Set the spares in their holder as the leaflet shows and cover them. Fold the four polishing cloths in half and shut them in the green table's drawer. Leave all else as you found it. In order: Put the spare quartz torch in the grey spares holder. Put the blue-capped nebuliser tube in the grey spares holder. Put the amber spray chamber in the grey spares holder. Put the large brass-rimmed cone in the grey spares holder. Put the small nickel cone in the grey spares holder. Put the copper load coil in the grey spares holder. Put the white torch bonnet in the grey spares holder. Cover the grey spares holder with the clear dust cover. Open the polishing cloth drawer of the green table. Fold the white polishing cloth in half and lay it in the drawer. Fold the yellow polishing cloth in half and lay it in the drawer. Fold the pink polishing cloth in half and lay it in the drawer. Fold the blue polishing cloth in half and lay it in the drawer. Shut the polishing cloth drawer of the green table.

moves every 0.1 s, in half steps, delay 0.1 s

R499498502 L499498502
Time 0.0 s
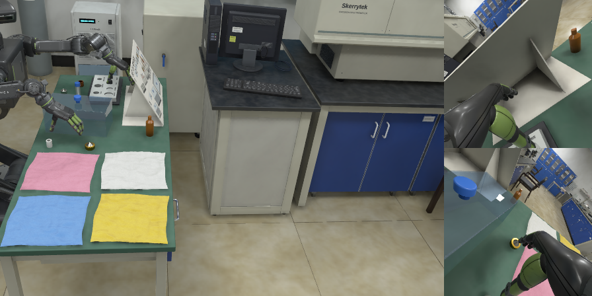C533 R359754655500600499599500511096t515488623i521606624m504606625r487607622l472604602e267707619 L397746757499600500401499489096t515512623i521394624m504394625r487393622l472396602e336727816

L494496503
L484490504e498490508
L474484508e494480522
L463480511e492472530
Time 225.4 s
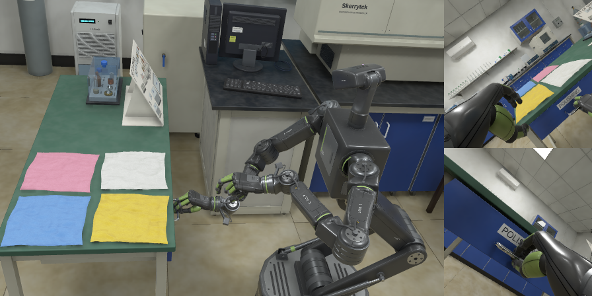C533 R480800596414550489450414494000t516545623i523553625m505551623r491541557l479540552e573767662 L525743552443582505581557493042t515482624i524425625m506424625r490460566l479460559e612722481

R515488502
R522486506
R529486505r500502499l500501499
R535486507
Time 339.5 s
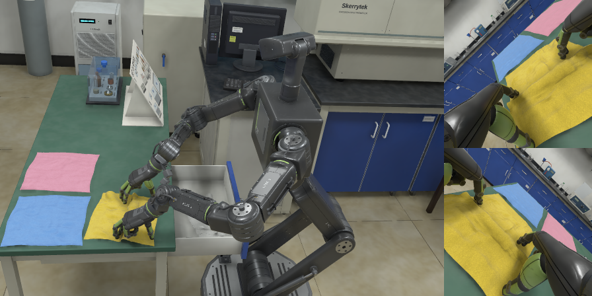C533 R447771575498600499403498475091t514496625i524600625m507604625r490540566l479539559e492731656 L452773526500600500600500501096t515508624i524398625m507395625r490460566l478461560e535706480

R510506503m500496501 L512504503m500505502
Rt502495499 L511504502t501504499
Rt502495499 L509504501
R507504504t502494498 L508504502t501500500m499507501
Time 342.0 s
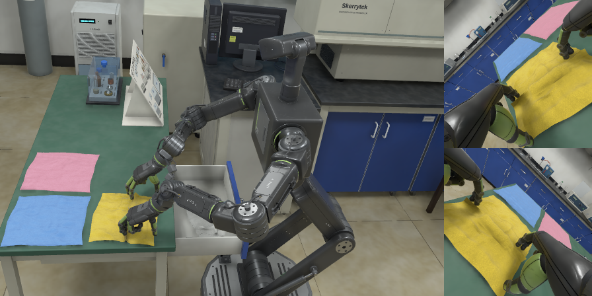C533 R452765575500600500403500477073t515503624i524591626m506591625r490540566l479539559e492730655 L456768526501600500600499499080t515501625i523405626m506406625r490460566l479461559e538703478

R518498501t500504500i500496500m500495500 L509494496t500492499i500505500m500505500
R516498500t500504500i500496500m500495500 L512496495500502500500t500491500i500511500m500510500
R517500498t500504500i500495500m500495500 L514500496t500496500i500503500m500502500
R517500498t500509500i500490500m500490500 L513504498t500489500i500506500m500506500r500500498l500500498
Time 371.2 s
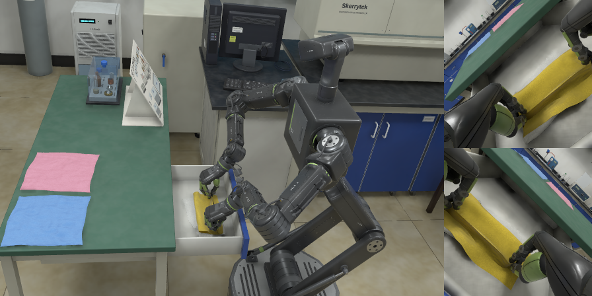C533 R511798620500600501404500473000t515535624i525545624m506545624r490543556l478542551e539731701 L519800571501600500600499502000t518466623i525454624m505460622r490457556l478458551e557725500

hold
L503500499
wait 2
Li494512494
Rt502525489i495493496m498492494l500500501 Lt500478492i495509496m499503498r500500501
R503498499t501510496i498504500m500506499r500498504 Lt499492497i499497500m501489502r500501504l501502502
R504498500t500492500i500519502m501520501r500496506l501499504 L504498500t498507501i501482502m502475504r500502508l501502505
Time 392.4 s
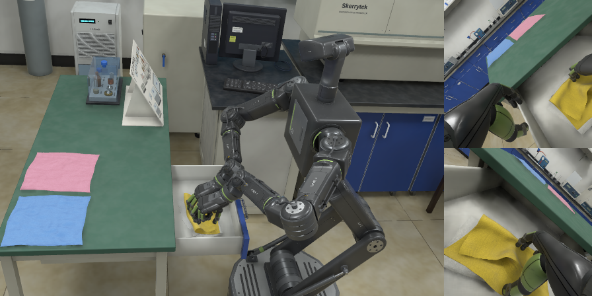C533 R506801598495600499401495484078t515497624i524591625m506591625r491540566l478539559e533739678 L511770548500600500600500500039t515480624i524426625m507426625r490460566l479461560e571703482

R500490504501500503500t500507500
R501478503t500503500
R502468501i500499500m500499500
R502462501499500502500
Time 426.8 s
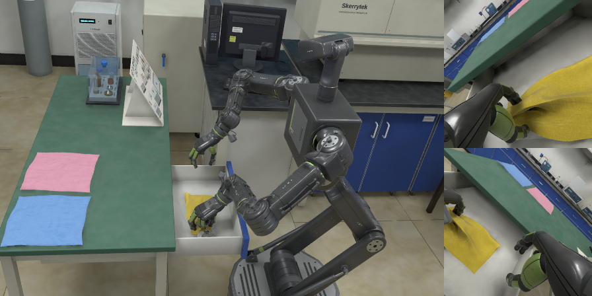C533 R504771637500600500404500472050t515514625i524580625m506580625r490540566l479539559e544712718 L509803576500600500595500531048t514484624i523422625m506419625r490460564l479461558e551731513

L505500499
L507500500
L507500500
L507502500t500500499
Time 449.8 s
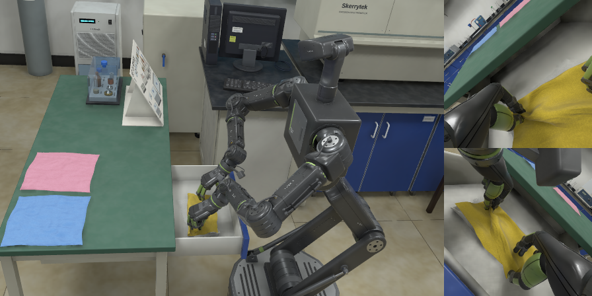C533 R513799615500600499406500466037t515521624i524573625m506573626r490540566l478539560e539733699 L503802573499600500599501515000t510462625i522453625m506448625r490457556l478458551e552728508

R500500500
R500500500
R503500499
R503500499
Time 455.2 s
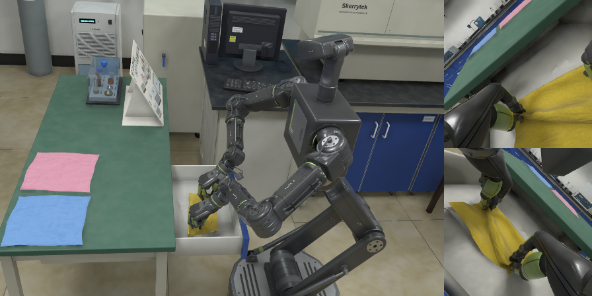C533 R510799614496600499406496465000t516536625i525549625m508552626r490541557l478541552e539734698 L504801573499600500599501513000t510462625i522453625m506448625r490457556l478458551e553728507

R494478503r500501499 L506482501500508500500
R494478503499498497500 L509480501500508500500
R494480503r500501499 L507480500500508500500
R494480503 L509480501500508500500
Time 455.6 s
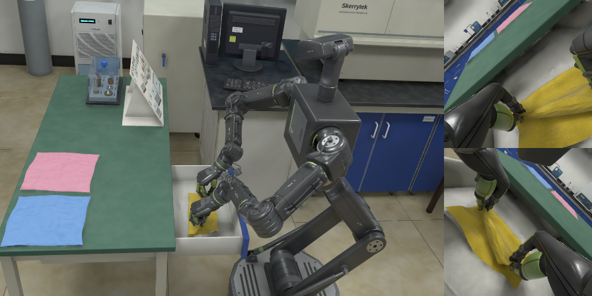C533 R508795615498600499407498464000t516536625i525549625m508552626r490542556l478542551e538732699 L505797573500600500600500507000t510462625i522453625m506448625r490457556l478458551e553726505

R494480503501498498500 L509482501500506500500
R494482503 L507482500500506500500
R495484501 L504484500500506500500
R497486501501500498500 L504488500
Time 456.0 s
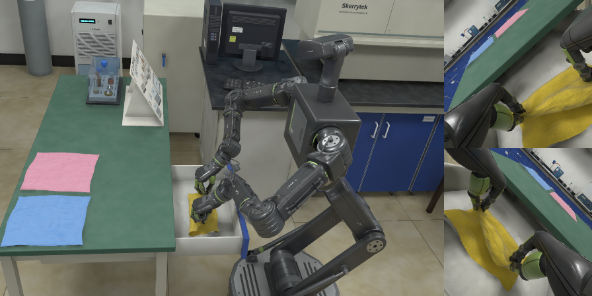C533 R507792616499600499407499463000t516536625i525549625m508552626r490543556l478542551e537729700 L506793573500600500600500502000t510462625i522453625m506448625r490457556l478458551e553723503

R499490502 L504492500500504500500
hold
hold
R502498501
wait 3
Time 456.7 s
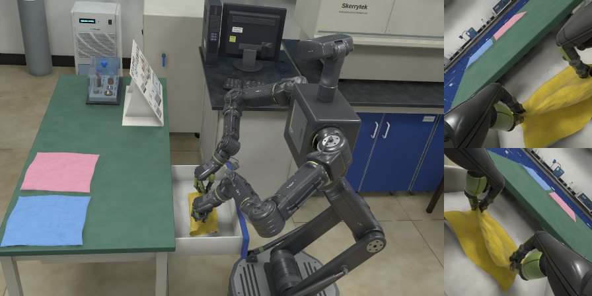C533 R506790616500600500407500463000t516536625i525549625m508552626r490543556l478542551e537728701 L507792573500600500600500500000t510462625i522453625m506448625r490457556l478458551e553722502

hold
hold
R501498503
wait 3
R498496499 L500494500
R496492500 L499490502500502500500
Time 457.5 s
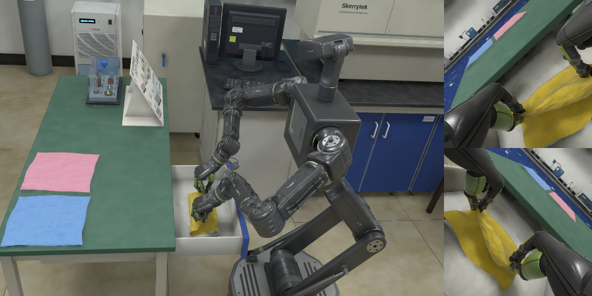C533 R506790616500600500407500463000t516536625i525549625m508552626r490543556l478542551e537728701 L507792573500600500600500500000t510462625i522453625m506448625r490457556l478458551e553722502

R492486502 L498486503
R490484506e493482505 L495482504500504500500
R488480505 L494480506500506500500
R486478504 L492478507e487480502
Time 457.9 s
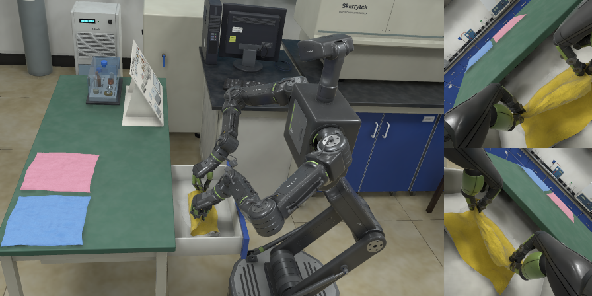C533 R504788617500600500407500463000t516536625i525549625m508552626r490543556l478542551e536726701 L506789574500600500600500498000t510462625i522453625m506448625r490457556l478458551e553721502

R485478503 L493476505500504500500e487478502
R486478504 L493476505500506500500e493484500
R486476504 L494476506
R486476504 L493476505500502500500
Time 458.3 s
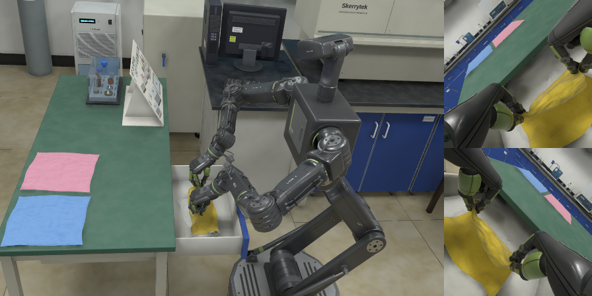C533 R501784617500600500407500463000t516536625i525549625m508552626r490543556l478542551e535723702 L504785575500600500600500495000t510462625i522453625m506448625r490457556l478458551e551717502

R486476504 L493476505500504500500
R485476503 L494476503
R487476502 L494476503500502500500
R487476502 L492478502500502500500
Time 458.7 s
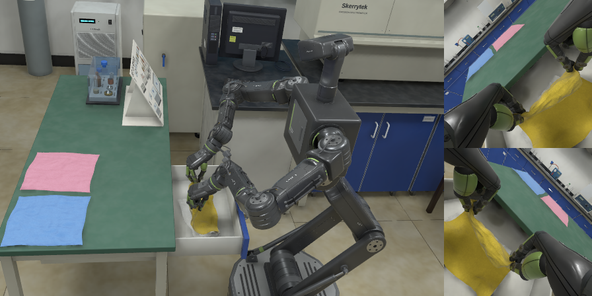C533 R497778618500600500407500463000t516536625i525549625m508552626r490543556l478542551e534720703 L502780576500600500600500492000t510462625i522453625m506448625r490457556l478458551e550715502

R487474502 L492478502500504500500
R487476502500502500500 L492476502
R490478501 L494478503
R493480500 L494482503
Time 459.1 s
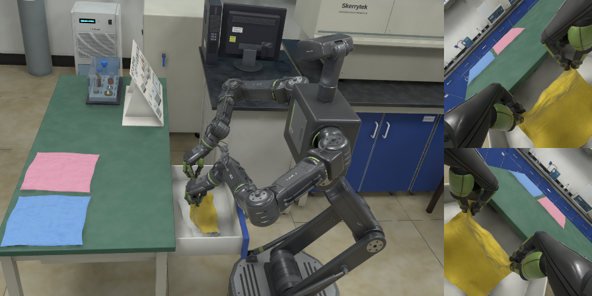C533 R494773619500600500407500463000t516536625i525549625m508552626r490543556l478542551e533717703 L500775577500600500600500490000t510462625i522453625m506448625r490457556l478458551e549712502

R493484500 L496486500
R496488500500502500500 L498488499
hold
hold
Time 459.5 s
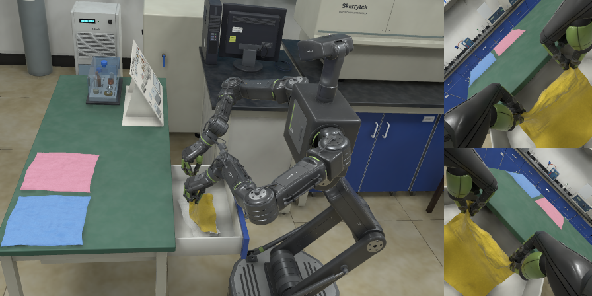C533 R493771619500600500407500464000t516536625i525549625m508552626r490543556l478542551e532716703 L498773577500600500600500490000t510462625i522453625m506448625r490457556l478458551e548711503

R502498501 L502498501
hold
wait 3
R499500497 L499500497499502502500
R496502495 L498504496
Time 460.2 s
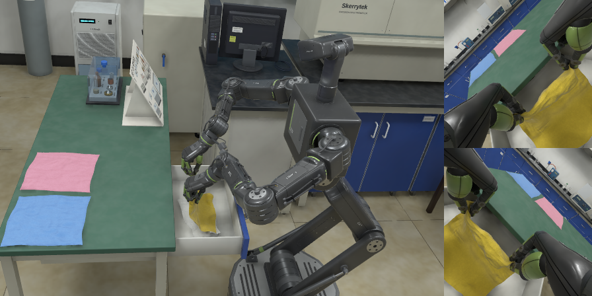C533 R493771619500600500407500464000t516536625i525549625m508552626r490543556l478542551e532716703 L498773577500600500600500490000t510462625i522453625m506448625r490457556l478458551e548711503

R494506494 L494508494
R492510493 L491510492
R491514492 L489514491
R490518494 L491516492e499500502
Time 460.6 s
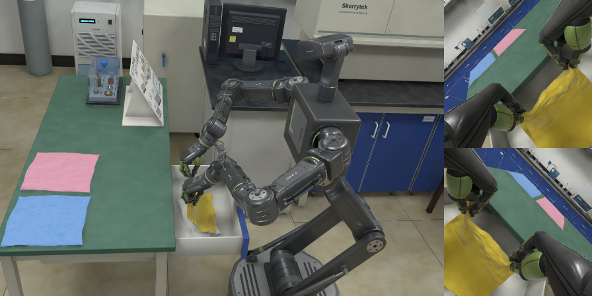C533 R491773617500600500407500464000t516536625i525549625m508552626r490543556l478542551e531717701 L496775576500600500599500490000t510462625i522453625m506448625r490457556l478458551e548711503

R491520495 L491518495
R492520498 L490518497
R494520499 L492522498
R496520500 L497520498
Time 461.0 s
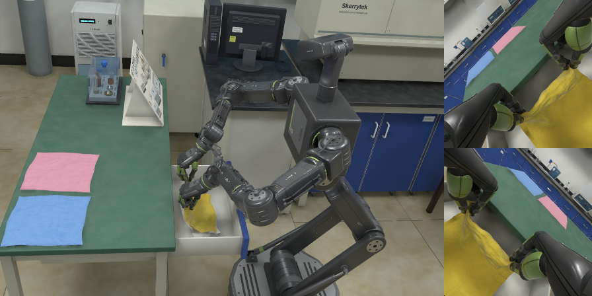C533 R488777617500600500407500464000t516536625i525549625m508552626r490543556l478542551e531719700 L494780575500600500599500490000t510462625i522453625m506448625r490457556l478458551e548712503

R506516501e499502497 L506516501
R515510502 L515510502
R522504501 L522506501
R527502502 L525502501
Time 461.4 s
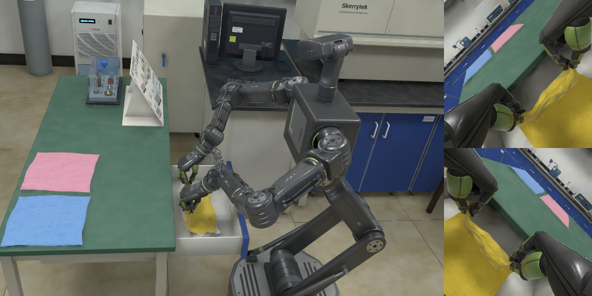C533 R490781617500600500407500464000t516536625i525549625m508552626r490543556l478542551e531720699 L495783575500600500599500490000t510462625i522453625m506448625r490457556l478458551e549715504

R526502503 L527502502
R526502503 L525504501
R526504503 L524506502
R524506502502498501500 L524506502
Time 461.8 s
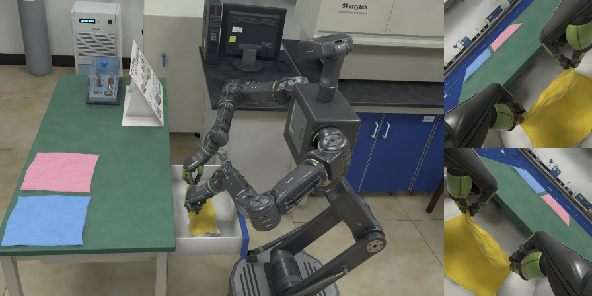C533 R495782617500600500407500464000t516536625i525549625m508552626r490543556l478542551e533721701 L501784575500600500599500490000t510462625i522453625m506448625r490457556l478458551e550717502

R524508502 L524506502
R524508502500500500500 L524508502e502500497
R524508502 L524508502e503504499
R524510502 L524508502e505508499
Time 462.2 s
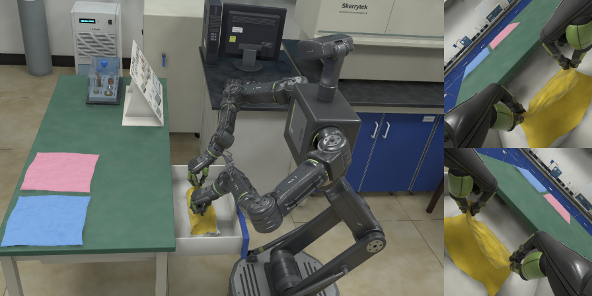C533 R500784618500600500407500464000t516536625i525549625m508552626r490543556l478542551e535723702 L506786576500600500599500490000t510462625i522453625m506448625r490457556l478458551e551718502

R522510501 L522510501
R522510501 L522512501
R521512503 L522512501
R521512503 L522512501
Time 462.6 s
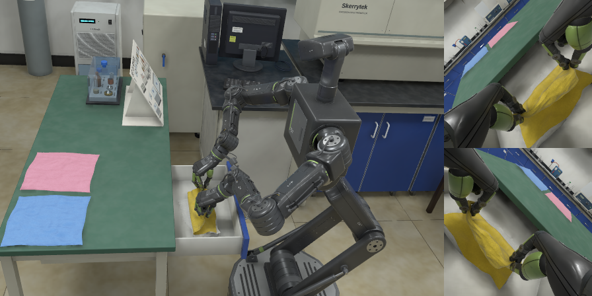C533 R505787618500600500407500464000t516536625i525549625m508552626r490543556l478542551e536725703 L510789577500600500599500490000t510462625i522453625m506448625r490457556l478458551e553720502

R522512501 L521514500
R521512500 L520514502
R518512501 L518512501
R515512502 L515510502
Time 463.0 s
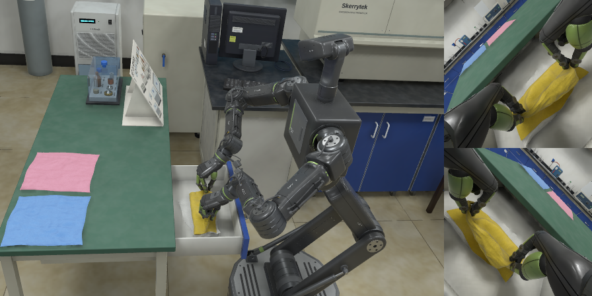C533 R509790619500600500407500464000t516536625i525549625m508552626r490543556l478542551e538727703 L515793577500600500599500489000t510462625i522453625m506448625r490457556l478458551e554723502

R512508503 L512508500
R509504501e498498499 L509506501
R504502500
hold
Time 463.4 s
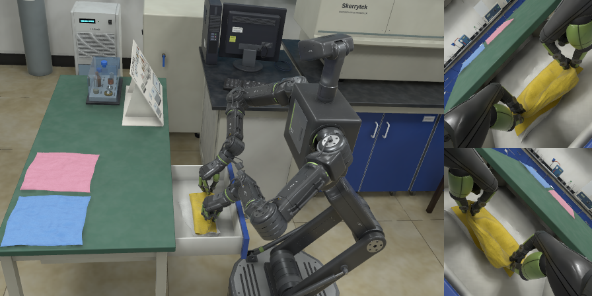C533 R511792619500600500407500464000t516536625i525549625m508552626r490543556l478542551e539728703 L517794577500600500599500490000t510462625i522453625m506448625r490457556l478458551e555725502

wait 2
R504500500 L503500499
R505502499 L504502500
R507504500 L506504501
R509506501 L508506502
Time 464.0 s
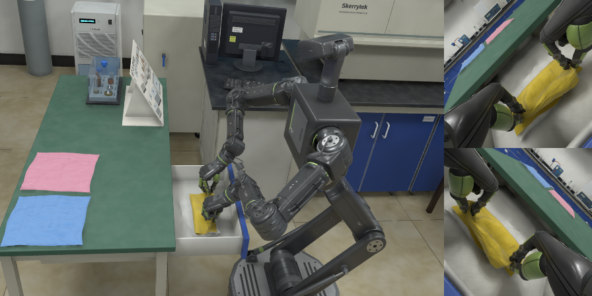C533 R511792619500600500407500464000t516536625i525549625m508552626r490543556l478542551e539728703 L517795577500600500599500490000t510462625i522453625m506448625r490457556l478458551e555725502

R510508499 L508508502
R508510498 L506510501
R503512499 L503512499503500499500
R498512499 L500512500
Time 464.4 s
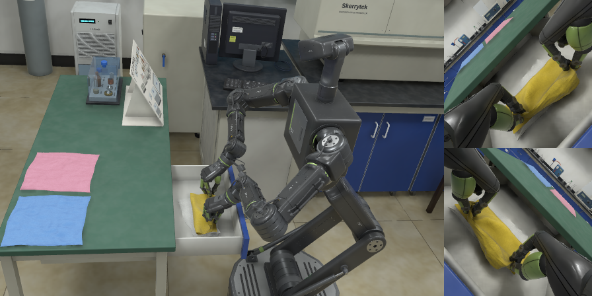C533 R513794619500600500407500464000t516536625i525549625m508552626r490543556l478542551e540730703 L518797578500600499599500490000t510462625i522453625m506448625r490457556l478458551e556727502

R494510499 L494510499
R491508499 L489506498e493496505
R489504498 L488504500
R487502499 L487502499
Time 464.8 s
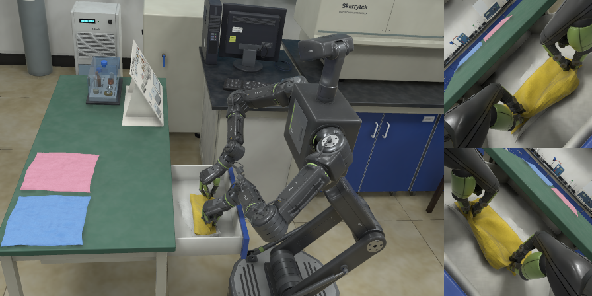C533 R511797619500600500407500464000t516536625i525549625m508552626r490543556l478542551e540731702 L517800577500600501599500490000t510462625i522453625m506448625r490457556l478458551e556727503

R485500498 L487500499
R486498496 L487498499
R488498497 L488498497
R487498499500500500500 L488498497
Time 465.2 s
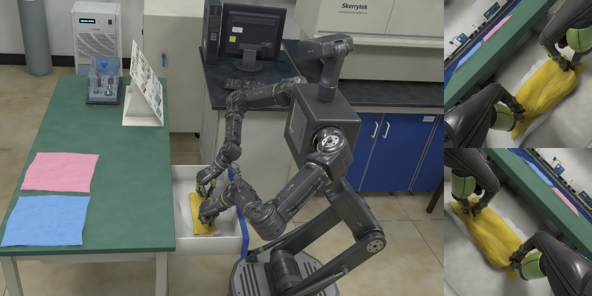C533 R508798618500600500407500464000t516536625i525549625m508552626r490543556l478542551e539731701 L513800577500600501599500490000t510462625i522453625m506448625r490457556l478458551e555726503

R487498499 L489498498
R489498498 L489498498
R494498499 L492498498
R496498500 L496498500
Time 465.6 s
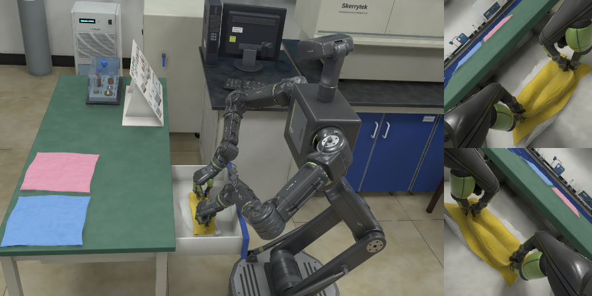C533 R505798618500600500407500464000t516536625i525549625m508552626r490543556l478542551e538730701 L511800577500600501599500490000t510462625i522453625m506448625r490457556l478458551e554726504

hold
hold
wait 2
R504496500499502502500 L503496499499498502500
R506494501498504503500 L505494499500496504500
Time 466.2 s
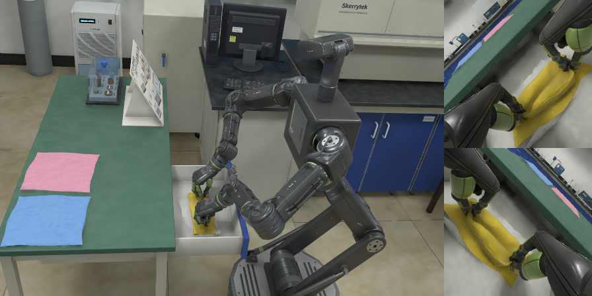C533 R504798618500600500407500464000t516536625i525549625m508552626r490543556l478542551e538730701 L510800577500600501599500490000t510462625i522453625m506448625r490457556l478458551e554726504

R506492501499506506500 L508490498499494506500
R509488501499506506500 L509490496499494506500
R513488501499508506500e502502501 L513490498500494507500
R514490504499508506500 L516490500500494507500
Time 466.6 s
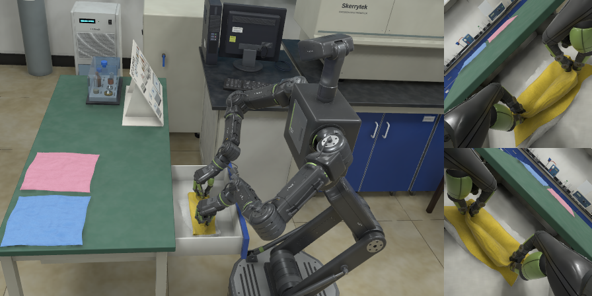C533 R505796618496600499406496467000t515536625i525549625m508552626r490543556l478542551e539731701 L511799576496600500600504493000t510462625i522453625m506448625r490457556l478458551e555727504

R518494501 L518494501500496504500
R520498502 L518498501
R520498502 L518500501e500500500
R518500501 L520500502
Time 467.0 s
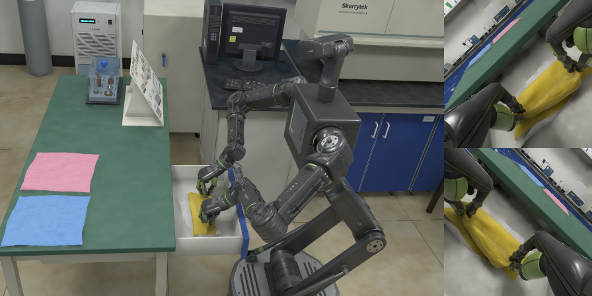C533 R509795619493600498405493471000t515536625i525549625m508552626r490543556l478542551e540732702 L514798577493600500600507496000t510462625i522453625m506448625r490457556l478458551e557729503

R518504501 L518502501
R515506502 L516506500
R511508502 L511508502
R506510501 L506510501
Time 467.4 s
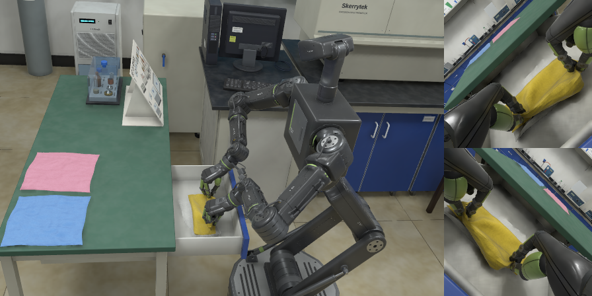C533 R512796619494600498405493471000t515536625i525549625m508552626r490543556l478542551e542733702 L517798577493600500600507496000t510462625i522453625m506448625r490457556l478458551e557729503

R502508501 L502508501
R500504500 L502506501
R503502499
R503500499 L501500498
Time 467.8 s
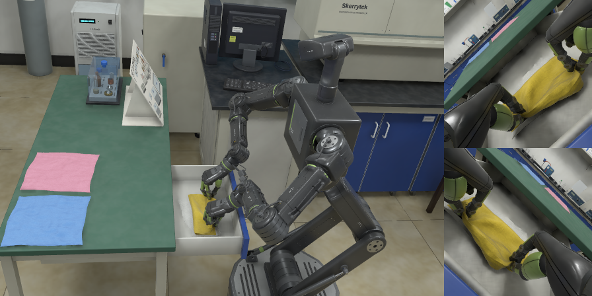C533 R512798619494600498405493471000t515536625i525549625m508552626r490543556l478542551e542734702 L518801577493600500600507496000t510462625i522453625m506448625r490457556l478458551e558731504

hold
hold
hold
R500498500t503530487i495488495m497486492r500500501 Lt508471488i497511495m499512493r500500501
R498498499t501516494i499502500m498497496r500500503l501498502 L500498500t506486494i500501499m500502497r500501502l500500502
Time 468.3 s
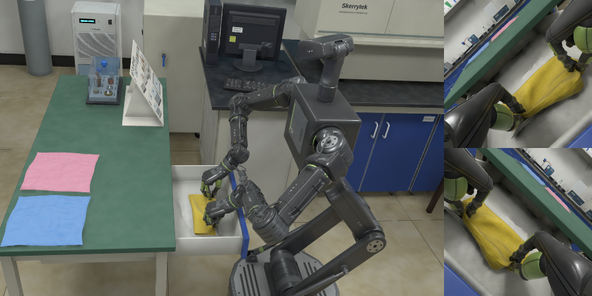C533 R513798619494600498405493471000t515536625i525549625m508552626r490543556l478542551e543734702 L518801577493600500600507496000t510462625i522453625m505448625r490457556l478458551e558731504

R498498499t500499498i499510500m499508498r500498508l500499505 L498498499t506503498i503488501m502491499r500501505l501503505
R496498500t499493499i499516501m499512499r500498505l500498505 L496498500t506509500i503485501m503488500r500502505l500502504
R496498500t500490500i499515500m500512501r500499503 L494498499t504512501i502483501m502489501l500501503
R496498500t500493501i499509500m500507501r500500502l500500502 L496498500t501508501i500492500m501494501r500500502l500500502
